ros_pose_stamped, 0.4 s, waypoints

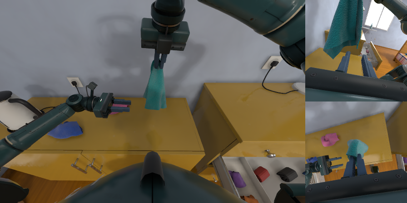R 446 -22 656, 37 7 -93, 1 -100 -7, 7. L 424 109 479, 1 -100 -9, -100 -1 0, 32. Base. Head 0 43. Camera 112 0 797, 73 0 -68, 0 -100 0
right_pose: {position: {x: 0.4462, y: -0.0222, z: 0.6558}, orientation: {x: -0.981, y: 0.004, z: -0.189, w: 0.034}}
right_gripper: {position: 0.0068}
left_pose: {position: {x: 0.4242, y: 0.1089, z: 0.4791}, orientation: {x: 0.526, y: -0.520, z: 0.478, w: 0.474}}
left_gripper: {position: 0.0317}
base: {forward: 0.0000, left: 0.0000, turn_left: 0.000}
head: {pan: -0.001, tilt: 0.752}

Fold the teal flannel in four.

right_pose: {position: {x: 0.4464, y: -0.0223, z: 0.6560}, orientation: {x: -0.981, y: 0.004, z: -0.189, w: 0.035}}
right_gripper: {position: 0.0069}
left_pose: {position: {x: 0.4197, y: 0.0643, z: 0.4838}, orientation: {x: 0.525, y: -0.520, z: 0.478, w: 0.475}}
base: {forward: 0.0001, left: 0.0001, turn_left: 0.000}
head: {pan: 0.000, tilt: 0.752}
